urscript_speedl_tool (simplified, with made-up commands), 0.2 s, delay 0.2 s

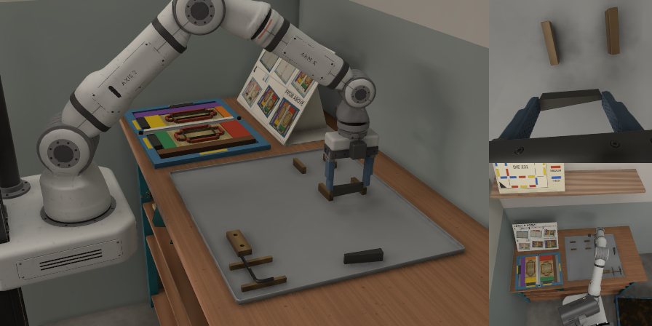R 233 619 1189, -1 100 0, 97 1 25, 79. Base. Camera 692, 0 43 90, 100 1 0

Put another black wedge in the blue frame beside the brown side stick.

speedl(in_tool([0.190, -0.117, -0.006, 0.01, 0.02, -0.06]), a=5)
rq_move(85)
set_base([0.000, 0.000, 0.00])
